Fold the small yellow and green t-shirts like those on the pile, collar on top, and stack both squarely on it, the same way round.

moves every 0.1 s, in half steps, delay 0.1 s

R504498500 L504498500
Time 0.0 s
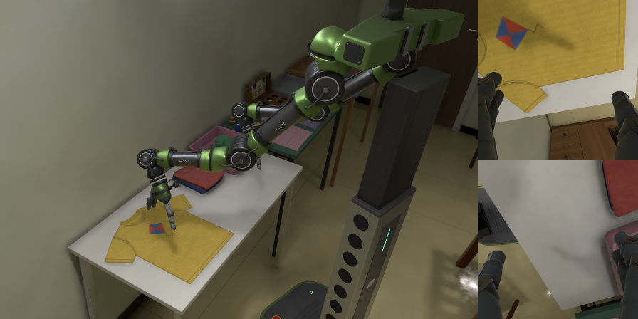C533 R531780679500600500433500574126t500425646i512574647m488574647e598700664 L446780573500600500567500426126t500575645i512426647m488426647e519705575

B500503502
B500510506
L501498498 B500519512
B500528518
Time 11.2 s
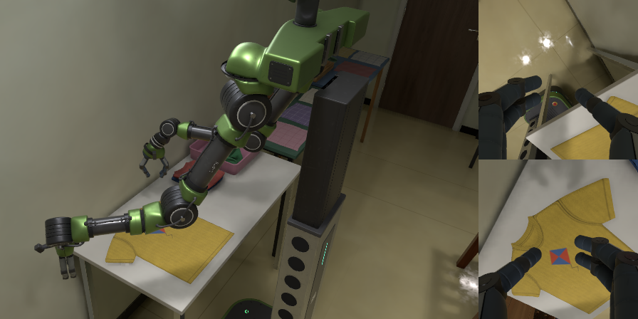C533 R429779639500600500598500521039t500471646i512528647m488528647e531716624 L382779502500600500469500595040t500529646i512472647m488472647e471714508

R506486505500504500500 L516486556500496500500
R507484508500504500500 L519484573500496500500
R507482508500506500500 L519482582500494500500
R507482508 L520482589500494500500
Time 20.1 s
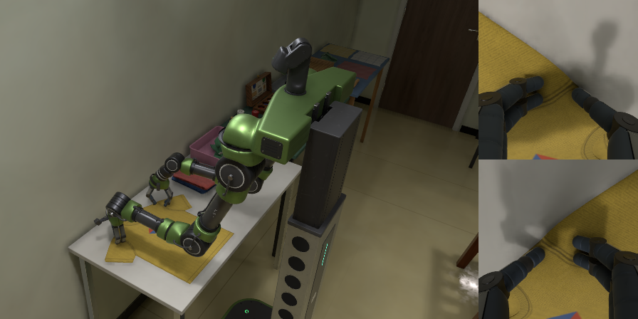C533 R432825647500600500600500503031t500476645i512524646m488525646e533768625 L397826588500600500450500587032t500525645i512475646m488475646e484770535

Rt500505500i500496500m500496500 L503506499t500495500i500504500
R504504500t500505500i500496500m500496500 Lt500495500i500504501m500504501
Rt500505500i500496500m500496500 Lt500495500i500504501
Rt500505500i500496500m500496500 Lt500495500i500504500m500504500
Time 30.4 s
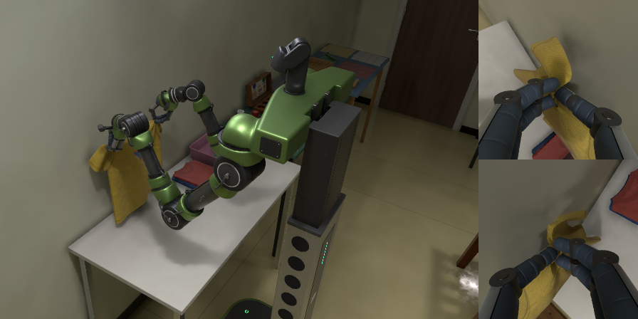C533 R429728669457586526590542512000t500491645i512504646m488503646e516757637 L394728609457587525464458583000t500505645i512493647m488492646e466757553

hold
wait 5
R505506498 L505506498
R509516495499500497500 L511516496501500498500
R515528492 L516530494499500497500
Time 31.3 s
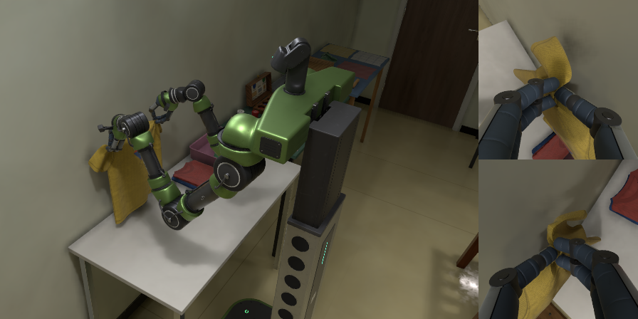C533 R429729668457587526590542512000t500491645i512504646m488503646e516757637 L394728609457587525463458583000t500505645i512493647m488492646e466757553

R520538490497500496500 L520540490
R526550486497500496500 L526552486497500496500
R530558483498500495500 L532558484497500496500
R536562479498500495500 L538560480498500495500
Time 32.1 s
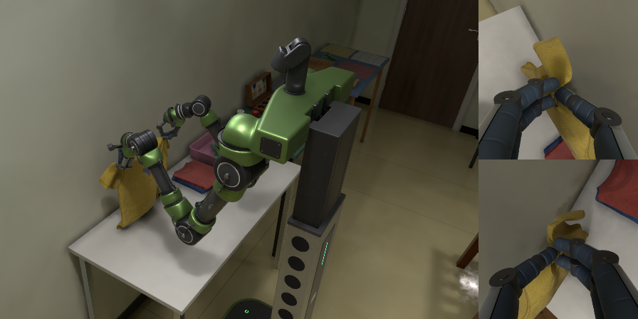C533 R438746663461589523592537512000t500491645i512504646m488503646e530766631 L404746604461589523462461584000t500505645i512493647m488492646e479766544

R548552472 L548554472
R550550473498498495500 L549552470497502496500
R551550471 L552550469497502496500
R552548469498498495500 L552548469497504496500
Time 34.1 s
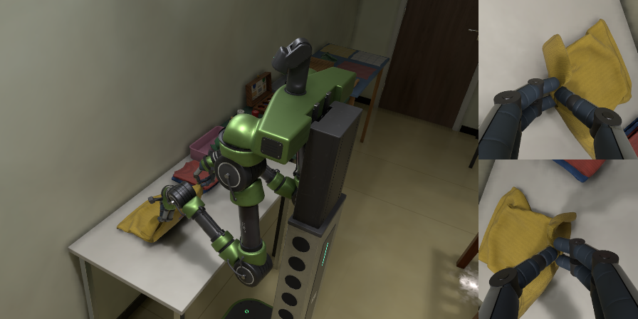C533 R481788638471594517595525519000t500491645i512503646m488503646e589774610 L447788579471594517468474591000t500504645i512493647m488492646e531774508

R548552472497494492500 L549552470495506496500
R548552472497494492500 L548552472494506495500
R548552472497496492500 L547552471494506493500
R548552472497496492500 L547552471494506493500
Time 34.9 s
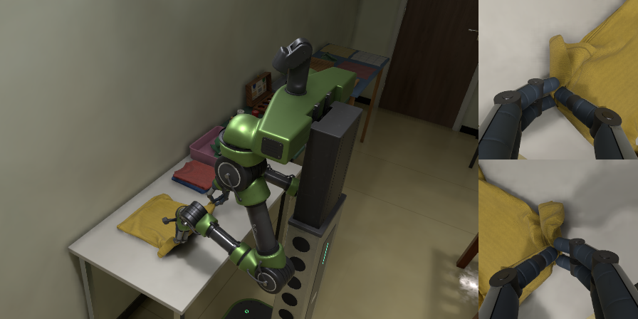C533 R498806629479597513595518525000t500491645i512503646m488503646e608768607 L463806570478597513473482595000t500504645i512493647m488492646e547767496

R548552472499494493500 L548552472496506494500
R548552472499494493500 L547552471496506494500
R548552472498494495500 L547552471496506494500
R545548475498494495500 L543548474495506496500
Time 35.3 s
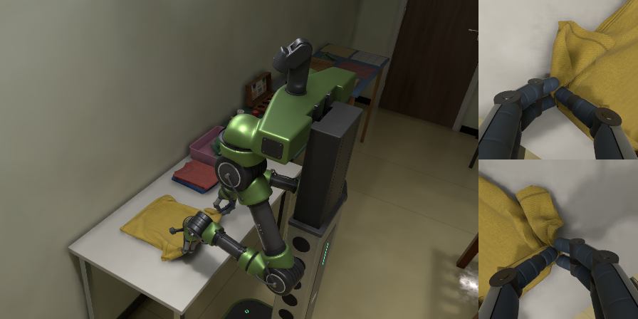C533 R506814624483598511595514528000t500491645i512503646m488503646e616764607 L471815565482598511476485596000t500504645i512493647m488492646e554762491

R541542477498496495500 L540542477495506496500
R533534482497496496500 L533534482
R522524486 L524524487
R512514493499498497500 L515514492
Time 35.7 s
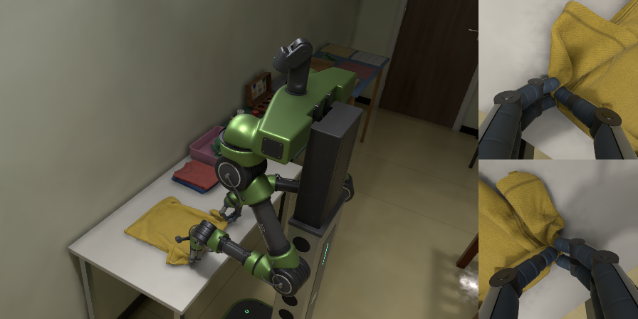C533 R512821620485598509595512530000t500491645i512503646m488503646e622760609 L477821561484598509479487597000t500504645i512493647m488492646e558759488

R506506496
L501502498
hold
hold
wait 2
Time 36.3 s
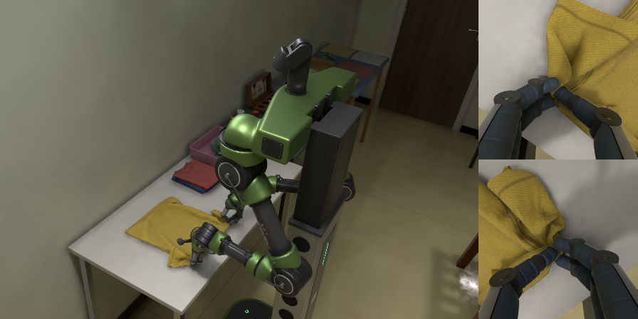C533 R514823619486599509595511531000t500491645i512503646m488503646e623760609 L479823560485598509479488597000t500504645i512493647m488492646e559758486

R498502499 L497502501
R496502500
hold
hold
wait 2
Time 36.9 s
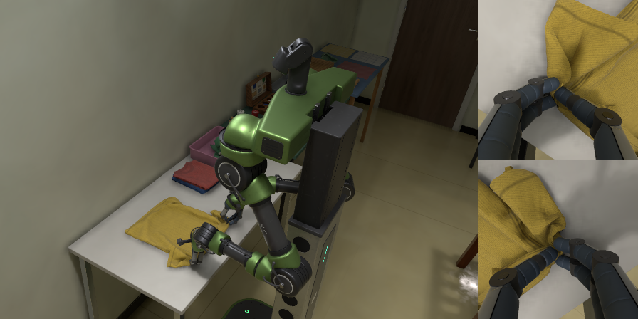C533 R513823619485599509595511531000t500491645i512503646m488503646e623760609 L479823560485598509479488597000t500504645i512493647m488492646e559758487

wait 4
Rt500523488i500484492m500482491 Lt500478487i500519491m500517492
Rt500513493i500493495m500492495 Lt500488492i500510494m500509495
Rt500495498i500511499m500510499 Lt500508498i500493498m500492499
Rt500482500i500518500m500517500 Lt500520500i500482499m500481500
Rt500478501i500522501m500524501 Lt500525501i500478501m500479501
Ri500517501 Li500484501
Rt500494501 Lt500508501i500493501m500494501
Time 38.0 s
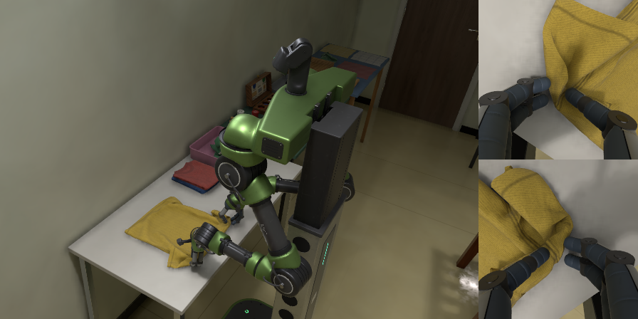C533 R513823619486599509595511531024t500477645i512519646m488518646e623760609 L479823560485598509479488597026t500521645i512479646m488478646e559758487

Ri500504500m500503500
hold
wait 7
R501492498 L500494500
R503486499 L501486498498500499500
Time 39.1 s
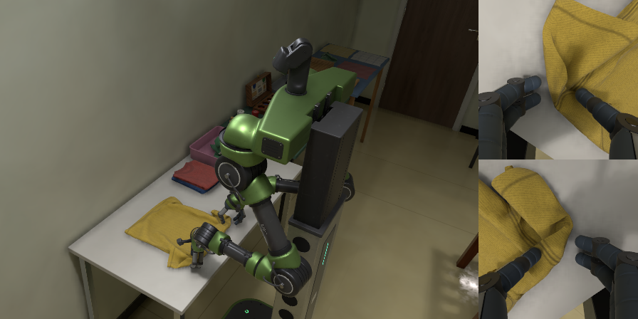C533 R513823619486599509595511531040t500471646i512528646m488528647e623760609 L479823560485598509479488597041t500529646i512472647m488472647e559758487

R507474499498500499500 L504474495
R511466501 L505464494497500496500
R513454501496500498500 L505454489498500495500
R515448505497500496500 L503448484496502494500
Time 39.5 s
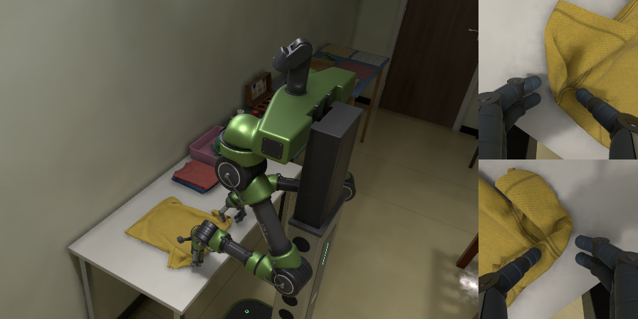C533 R514819619486599508595511531040t500471646i512528646m488528647e624759609 L479819560485599508479489597041t500529646i512472647m488472647e559757486

R520446509496500494500 L499446478496502494500
R522448515496498494500 L497446474494502493500
R525450523496496494500 L492450470494504493500
R527454528496496494500 L491454467494504493500
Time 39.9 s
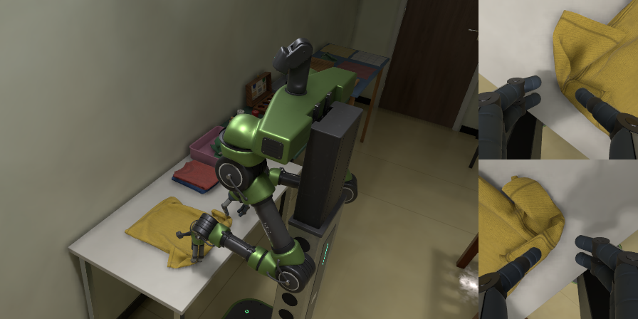C533 R517811620488599506595509531040t500471646i512528646m488528647e625758604 L479811557489599507480491597040t500529646i512472647m488472647e563757491

R527458532497494492500 L490464469496504494500
R526464534497494492500
R519476526 L495490491
L497498496
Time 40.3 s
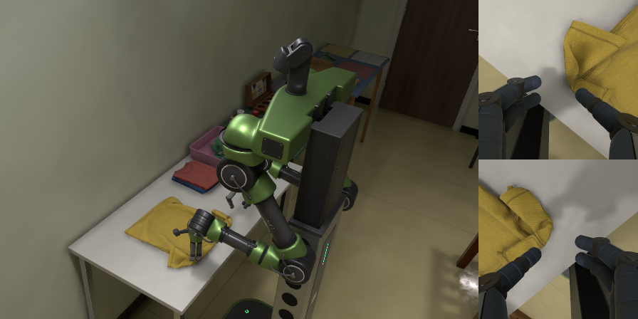C533 R522803625492600504594506533040t500471646i512528646m488528647e620758591 L478804552492600505481494598040t500529646i512472647m488472647e565758500

hold
hold
hold
R495500497500498500500 L499500506500502500500
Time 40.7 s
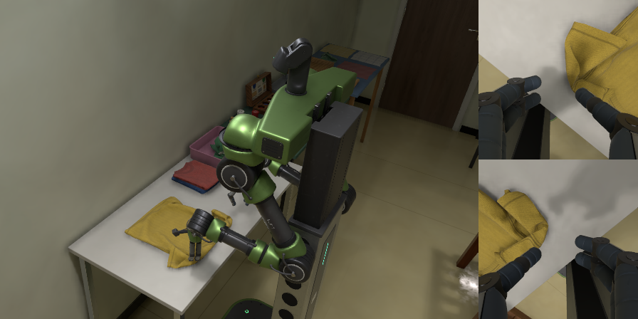C533 R523802627493600504594505534040t500471646i512528646m488528647e617759588 L478804551493600504481494598040t500529646i512472647m488472647e565759501

R485500495 L496500514498504499500
R474502490499496497500 L493500523498506499500
R462502487497494496500 L491502533497508496500
R453504483498490495500 L490504541497510496500
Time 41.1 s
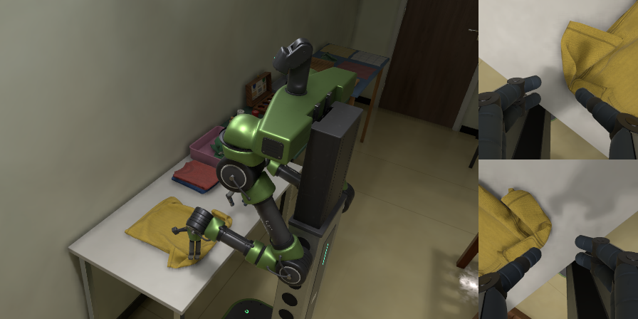C533 R521802626494600503593505536040t500471646i512528646m488528647e617760591 L477804554493600504484495599040t500529646i512472647m488472647e562760499

R446504479498488495500 L489504548497512496500
R443508476498488495500 L487506551497514496500
R443510476497488496500 L487508551497514496500
R443512476497488496500 L488510550498514495500
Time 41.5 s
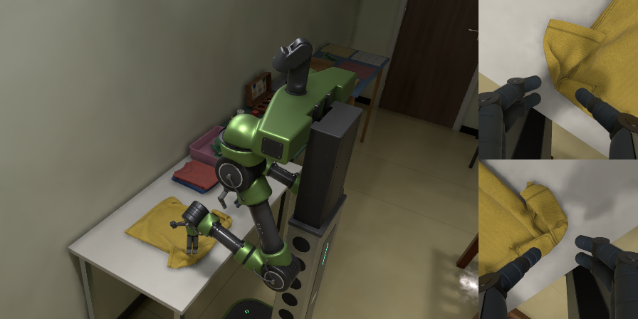C533 R512803623496600502591502542040t500471646i512528646m488528647e611766602 L475805561495600502491497600040t500529646i512472647m488472647e552765497

R444514478499488497500 L490512550498514495500
R444518478499486497500 L490514550497516496500
R445522476499486497500 L491518549497516496500
R447526477497486496500 L491520549497516496500
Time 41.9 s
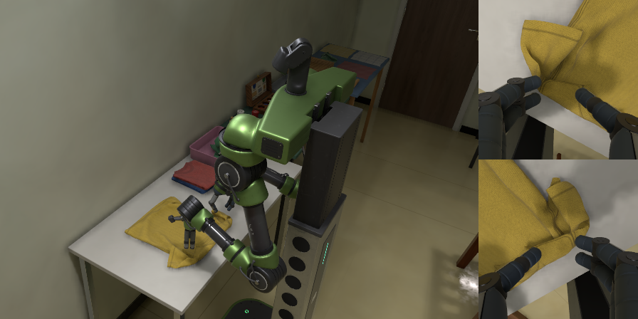C533 R502806619498600501588501548040t500471646i512528646m488528647e602770609 L474807570498600501499499600040t500529646i512472647m488472647e542769499

R451530477497486496500 L491524547499516497500
R455536479498484499500 L493530543499516497500
R460542481498484499500 L495536540501516498500
R467548485500486500500 L496542533501516498500
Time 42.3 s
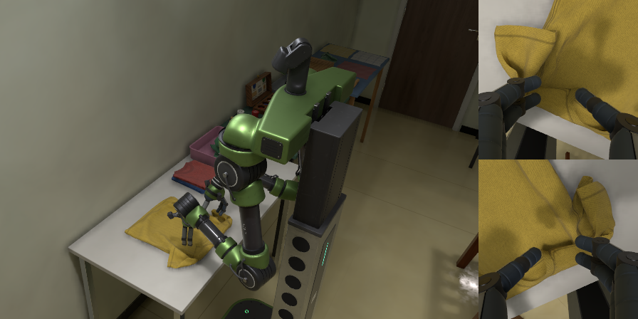C533 R494811615500600500583500556040t500471646i512528646m488528647e593773612 L472812578500600499509501600040t500529646i512472647m488472647e534772503

R475552488500488500500 L499548526500514500500
R483550490499490502500 L498550519500510500500
R488546492499490502500 L501548512500508500500
R494538495 L501540507
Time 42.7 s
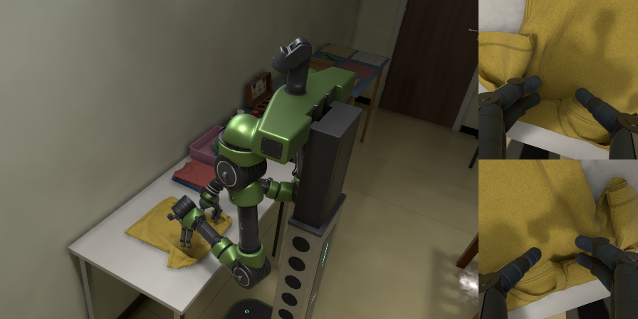C533 R489820613501600500579500561040t500471646i512528646m488528647e588774614 L471820582500600499516501599040t500529646i512472647m488472647e530774505

R497528496500496500500 L502530505502504501500
R499516497
hold
hold
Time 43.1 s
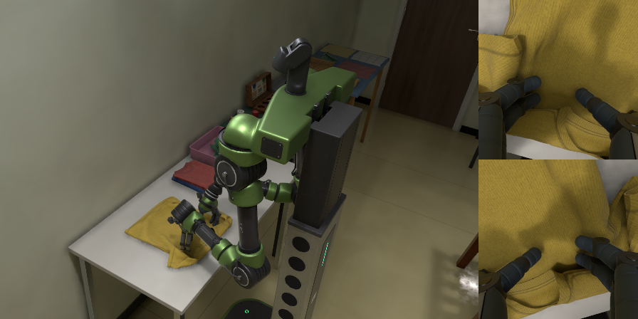C533 R489825613501600500577500563040t500471646i512528646m488528647e588775614 L471825583500600500518500598040t500529646i512472647m488472647e529774505

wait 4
L503498499
R503498499
hold
hold
R505500498 L505500498
R509500495 L509500495
R512500493 L513500491
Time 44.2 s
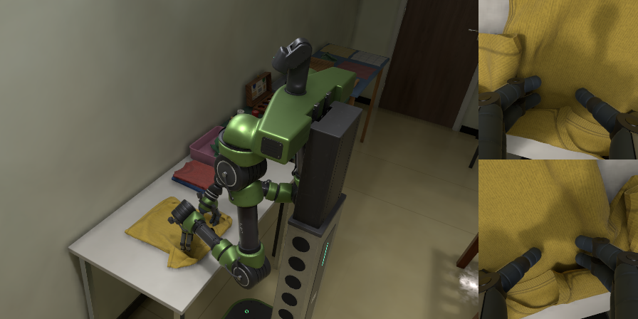C533 R489825612500600500577500563040t500471646i512528646m488528647e588775614 L472825583500600500519500598040t500529646i512472647m488472647e529774505

R518498491 L518498489
R522498486 L522498486
R527498484 L525498485
R528500482 L527500484
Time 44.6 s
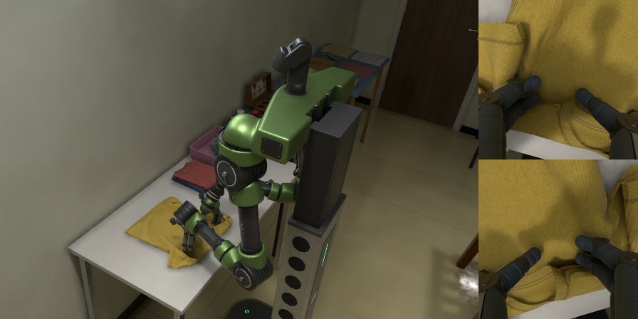C533 R491824611500600500577500563040t500471646i512528646m488528647e590774614 L474825581500600500519500598040t500529646i512472647m488472647e531773503

R527498484 L528498482
R529500485 L528498482
R529498485 L528500482
R530500483 L527500484
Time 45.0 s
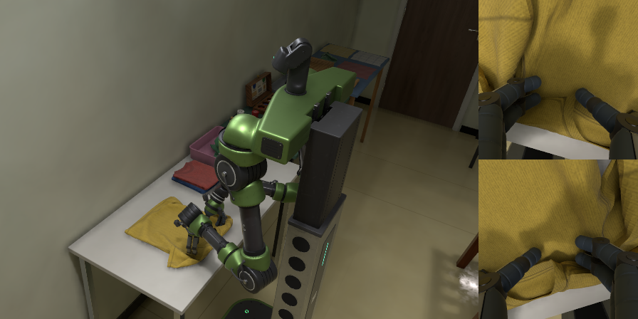C533 R496824608500600500577500563040t500471646i512528646m488528647e595773614 L479824579500600500519500598040t500529646i512472647m488472647e535771499

R528498482 L528500482
R528500482500498500500 L528498482
R527500484 L528498482
R527498484 L527498484
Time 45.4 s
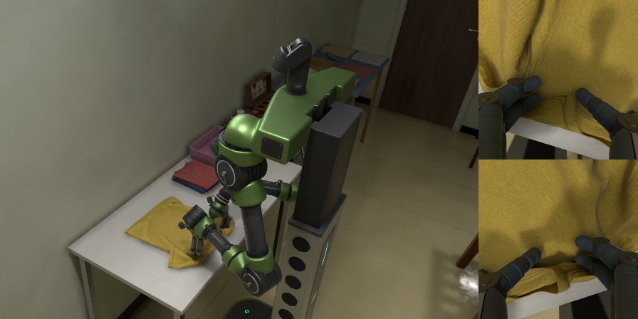C533 R501824606500600500577500564040t500471646i512528646m488528647e600771615 L483824576500600500518500598040t500529646i512472647m488472647e537769494

R527500484 L527500484
R527500484 L526500486
R524500487 L524500487
R518500489 L518500489
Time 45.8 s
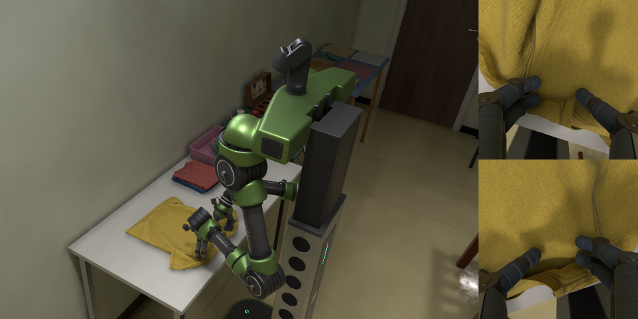C533 R505824603500600500577500564040t500471646i512528646m488528647e605770617 L488824573500600500519500598040t500529646i512472647m488472647e540767490

R512498493 L513500491
R507500494
hold
hold
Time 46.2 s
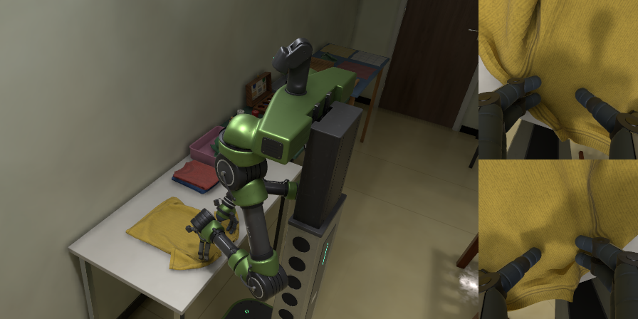C533 R508824601500600500577500564040t500471646i512528646m488528647e607769618 L490824571500600500518500598040t500529646i512472647m488472647e541766487

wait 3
R506500496t500502500i500499500m500498500 L506500496t500498500i500502500m500503500
R514500493t500503499 L512498493t500497499i500503499m500503499
R523498489499500502500t500507498i500495499m500495499 L523498489t500493498i500506499m500506499
R529496485t500502500i500499500m500499500 L527494484500498500500t500498500i500502500m500502500
